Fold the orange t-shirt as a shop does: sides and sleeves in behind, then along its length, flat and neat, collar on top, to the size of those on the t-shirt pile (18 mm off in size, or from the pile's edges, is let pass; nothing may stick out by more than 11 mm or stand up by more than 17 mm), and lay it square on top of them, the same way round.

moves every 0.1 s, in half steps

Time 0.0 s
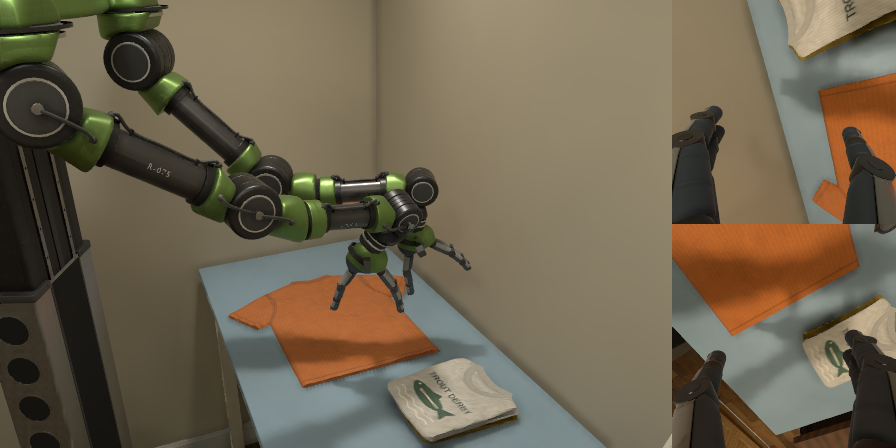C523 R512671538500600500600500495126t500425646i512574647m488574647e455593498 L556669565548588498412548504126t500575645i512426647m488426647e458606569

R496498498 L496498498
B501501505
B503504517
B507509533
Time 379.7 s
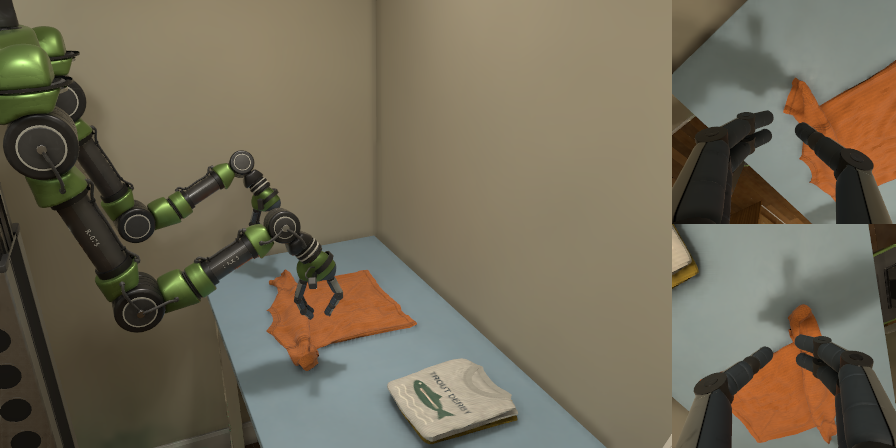C523 R484682552501600500400501500024t500479645i512520646m488520647e392654520 L444682663501600500594499466024t500521646i512480646m488480647e357652629

hold
hold
hold
hold
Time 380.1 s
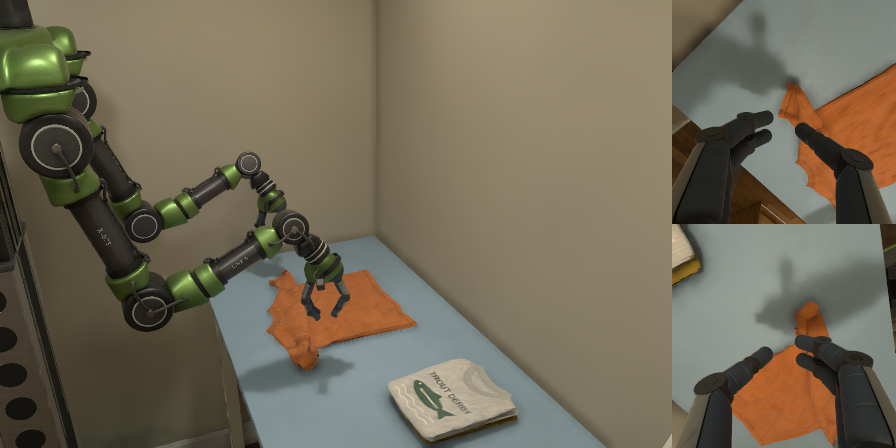C523 R487684553500600500400500500024t500479645i512520646m488520647e393654521 L447683664500600500594500466024t500521646i512480646m488480647e358652629

hold
hold
hold
hold
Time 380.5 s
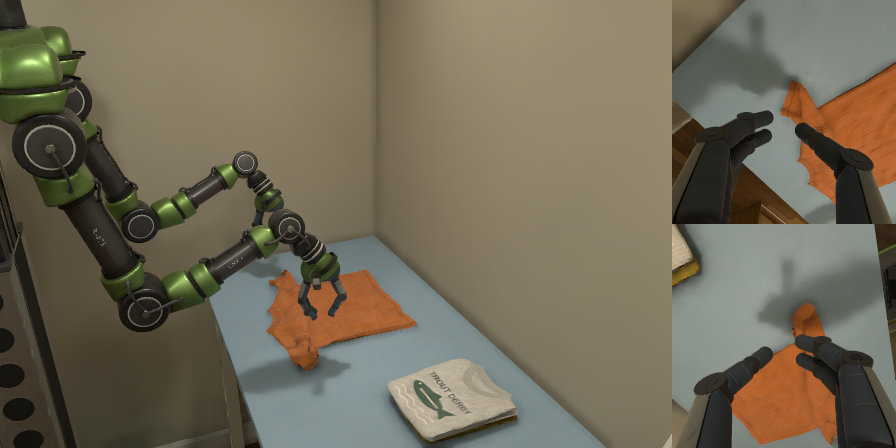C523 R486683553500600500400500500024t500479645i512520646m488520647e392654520 L446683663500600500594500466024t500521646i512480646m488480647e357652629

hold
hold
hold
R490500507501500498500i500501500m500499499 L499500488t500499500
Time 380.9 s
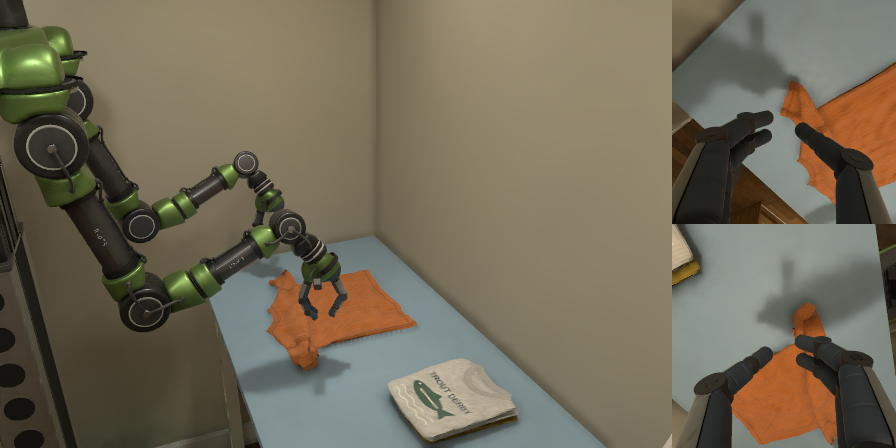C523 R486683553500600500400500500024t500479645i512520646m488520647e392654520 L446683663500600500594500466024t500521646i512480646m488480647e357652629

R483506517502498496500t500504499i500498500m500496499 L502506477499500497500t500496498i500502499m500503499
R468514536501496494500t500502500m500498500 L508514455497500492500t500498500i500502500m500502500
R454520551501492489500t500505498i500497499m500496499 L511520434496500489500t500496499i500503500m500503500
R438526568500490487500t500500501i500499500m500500501 L512526413495500487500t500492497i500506498m500506498
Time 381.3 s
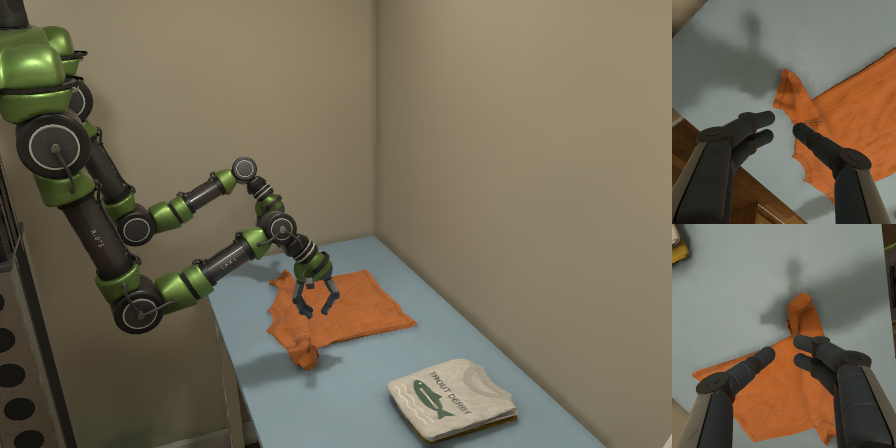C523 R481686559505600500400505497018t500482644i512518646m488517646e388655520 L448686655504600498594496466018t500517645i512482646m488482646e355654626

R427532576500490485500 L513532400496500485500t500501500i500500501m500501500
R425536580501490483500t500498501i500500501 L513536396494500484500i500499501
R429540577503490484500 L513538400494500484500t500505502
R436540572502490486500 L513540409494500484500m500498501
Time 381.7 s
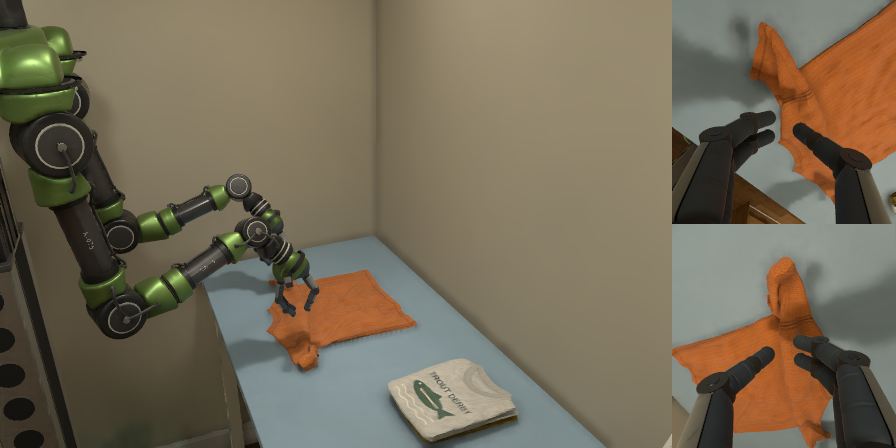C523 R469692573514599501401514491020t500481645i512518647m488518647e379656518 L450692638512599495593487466019t500519645i512483647m488483646e347656620

R443542566503490488500m500500499 L512542417495500487500
R449542558502492490500 L510542430496500489500
R457542551502494492500 L508542440497500492500
R465542541 L507542452
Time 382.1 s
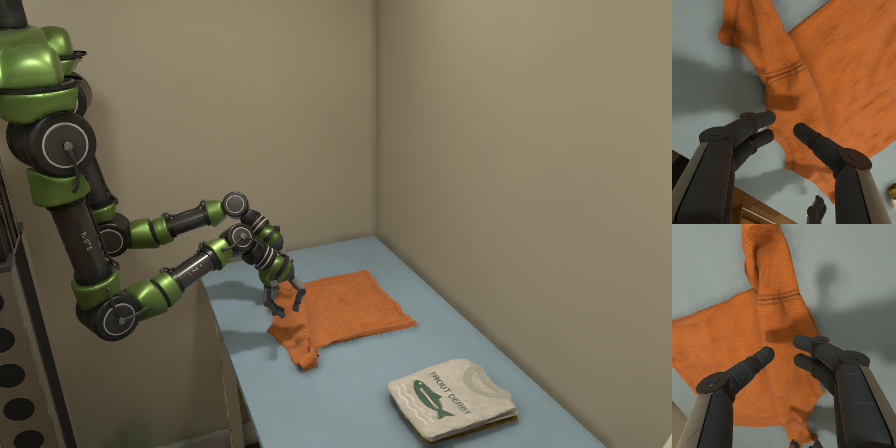C523 R462699583520598502403520487020t500481645i512518647m488518646e375657517 L452699627518598494592481467020t500519645i512482647m488482647e342657617

R474542532502498496500 L504542462498500495500
R481542527 L504542473
R485544522 L500544480
R490544517 L500544485
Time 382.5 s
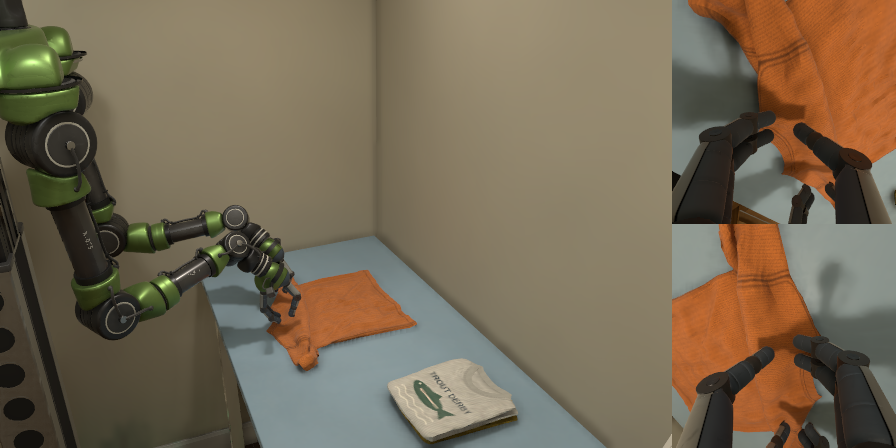C523 R459707588521598503403521486020t500481645i512518647m488518646e375657517 L453707622520598493592479467020t500519645i512482647m488482647e340657616

R490544513 L501544487
R493540510 L500540491
R495534506 L499534493
R497526503 L498526495
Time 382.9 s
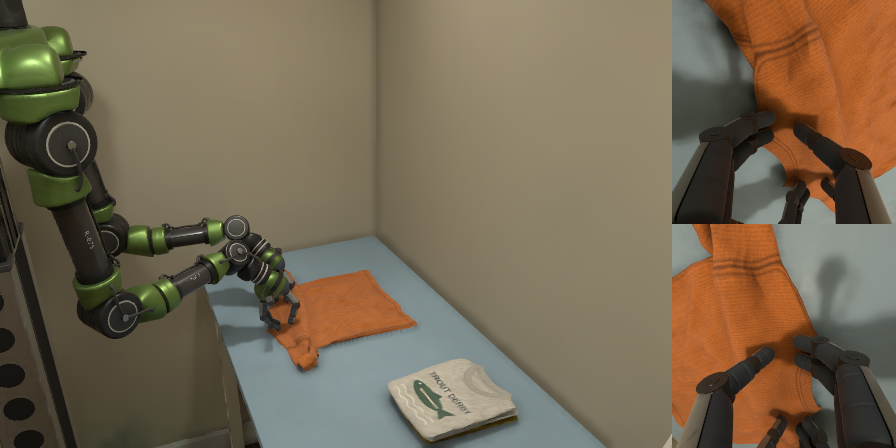C523 R458714590521598503403521486020t500481645i512518647m488518646e375657518 L453714621520598493592479467020t500519645i512482647m488482647e341657616

R497516501 L499518497
R496508498 L498508499
L495502497
R494500495500498500500 L489500495
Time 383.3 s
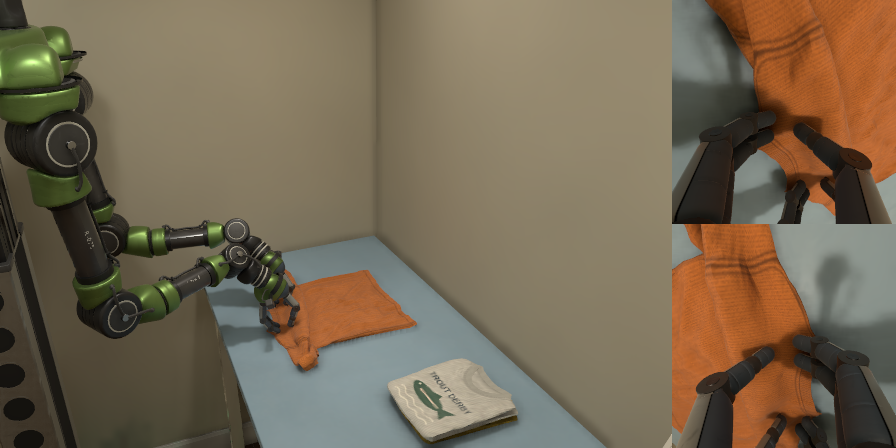C523 R457715590521598503403521486020t500481645i512518647m488518646e375657518 L453715620520598493592479467019t500519645i512483647m488482647e341657616

R490500493 L485500493500498500500i500499500
R485500489500496500500 L480500491
R482500487500496500500m500501501 L476500489500496500500
R481500484500496500500 L475500488500496500500
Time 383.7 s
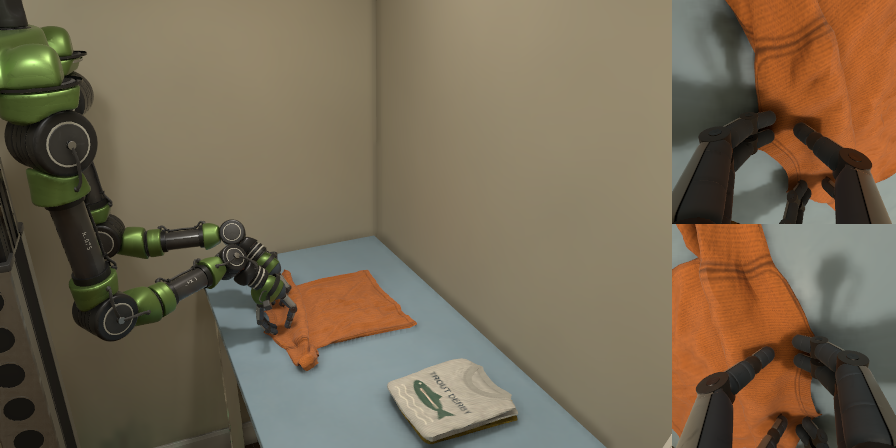C523 R455715588521598503404521484020t500481645i512517646m488518646e373657516 L449715619520598493592479468019t500519645i512483646m488483646e338657615

R481498484500496500500 L473500487500494500500
R481500484500496500500i500501500 L473500487
R480500486500496500500 L471500487500496500500i500498500
R480500486500496500500 L471500487500496500500m500498500
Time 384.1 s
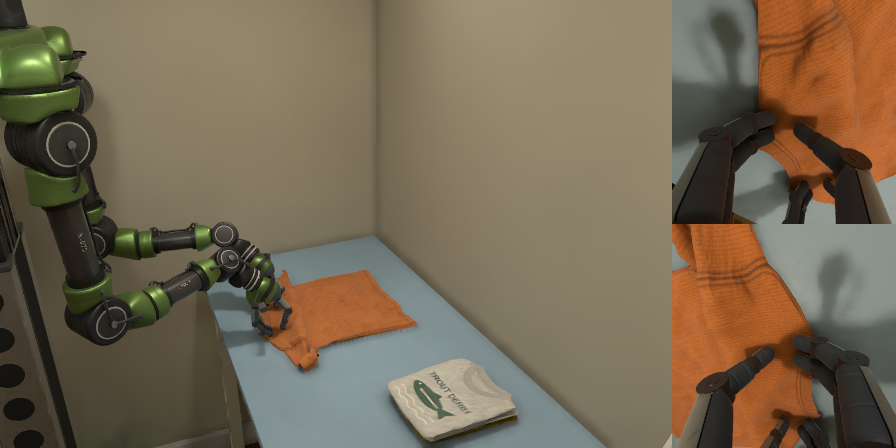C523 R452715586521598504404521482020t500481645i512518646m488517647e371657513 L445715617520598494593479471019t500519645i512482646m488483646e333657614

R479500484500494500500 L471500487500496500500
R479500484 L471500487500494500500i500499501
R481500484500496500500m500502501 L471498487m500498501
R480500486500496500500 L471500487500496500500i500499501
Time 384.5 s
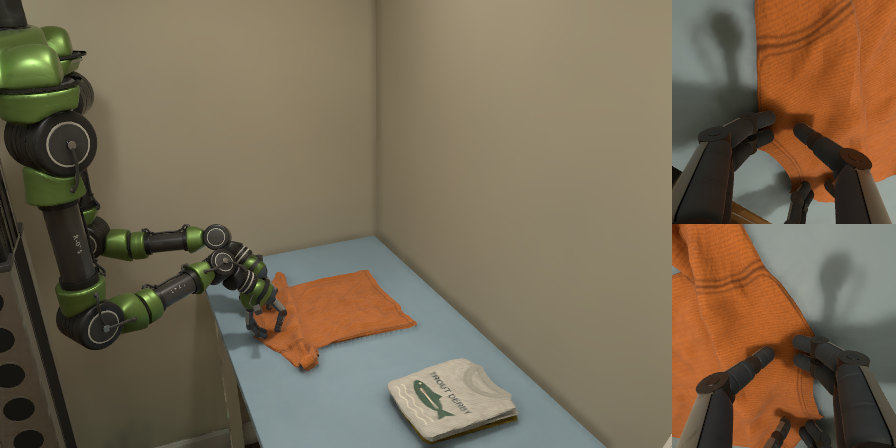C523 R449715583520598504404521480020t500481645i512518646m488517647e368657510 L440715615520598494594479473020t500519645i512482646m488482646e327657614

R480500486500496500500 L473500487500496500500
R481500484500494500500 L473500487500496500500
R481500484 L471500487500494500500
R481500484500496500500 L471500487
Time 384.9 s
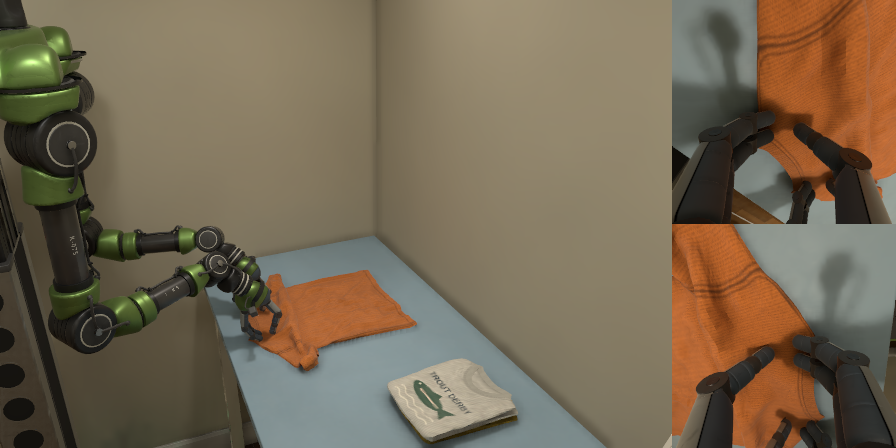C523 R446715581520598505405521477020t500481645i512518646m488517647e366657506 L436715613520598495595479476020t500519645i512482647m488482647e322657613

R479500484500496500500m500503500 L470500488500496500500
R481500484500496500500 L473500487500496500500
R483500485500496500500 L473500487500496500500
R484500488500496500500m500502501 L476500489500496500500m500498501
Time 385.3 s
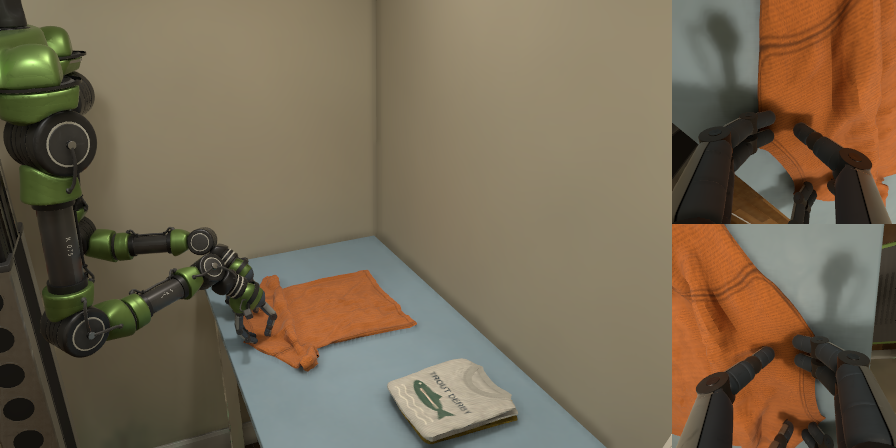C523 R443715579520598506406521475020t500481645i512518646m488518646e363657503 L431715611520598495595479478020t500519645i512482647m488482647e318656613

R485500489500496500500 L480500491
R488500492 L485500493500498500500
L491500496
hold
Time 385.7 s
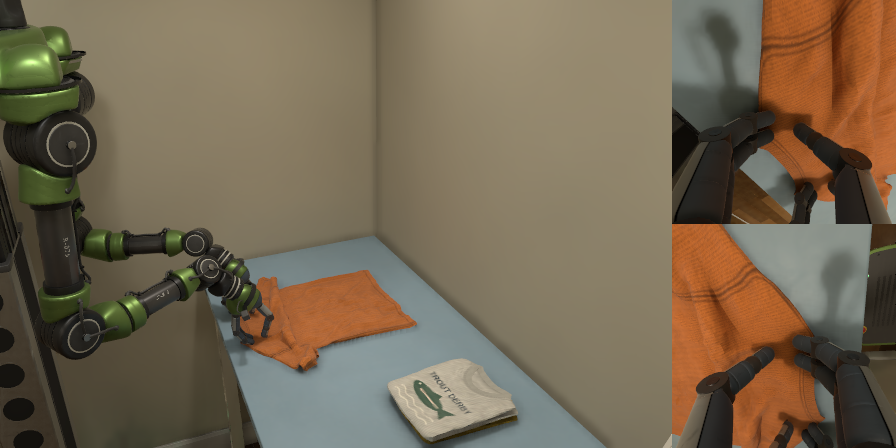C523 R441715578520598506406521473020t500481645i512518646m488518647e362657501 L429715610520598496596479479020t500519645i512482647m488482647e315656614

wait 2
R495500496 L494500499
R492500494 L490500498
R488500492 L486500496
R487500494 L485500495
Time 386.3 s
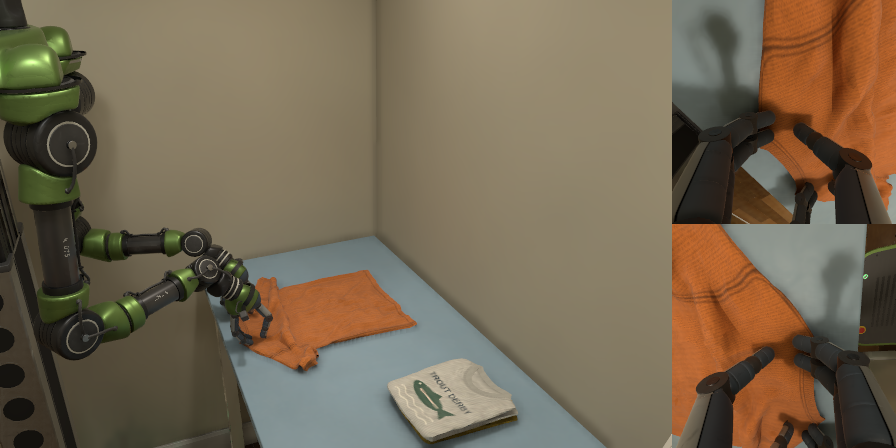C523 R440715577520598506406521473020t500481645i512518646m488518647e361656500 L428715610520598495596479479020t500519645i512482647m488482647e314656614

R487500494 L486500498
R489500495i500501501 L487500499
R492498494 L492498498i500498500
R495494496 L495496497m500497500
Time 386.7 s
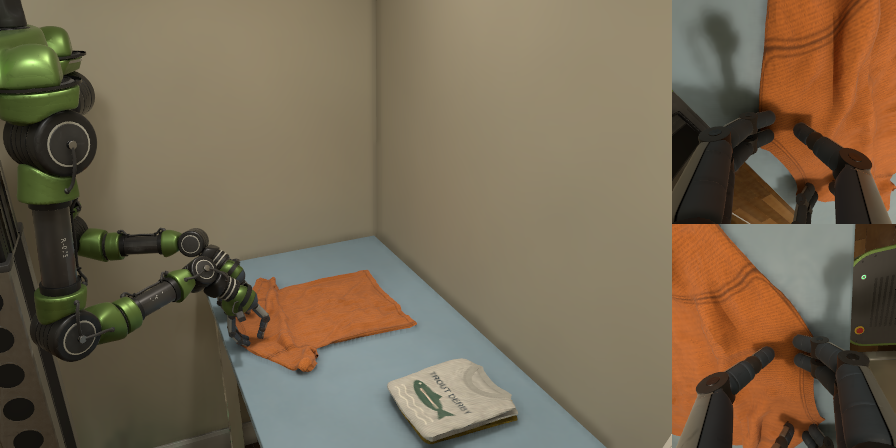C523 R438715576520598506406521473020t500481645i512518647m488518647e360656499 L426715610520598496596479479020t500519645i512482647m488482647e312655614

R497488497 L498488499
R501482498499502502500 L499482502502502501500i500500501m500498500
R502474496499504502500m500500499 L498474504501504503500i500501500m500501500
R504468495498506504500i500499499m500499499 L499468506501504503500m500502500
